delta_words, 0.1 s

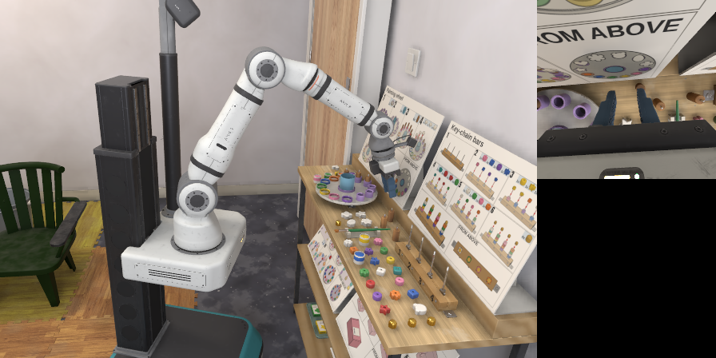R 391 561 1192, 29 96 4, 13 1 -99, 30. Base. Camera 655, 1 41 91, 100 -2 0

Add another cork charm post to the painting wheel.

R right 5 down 16 near 25 tipright 1 B500500500
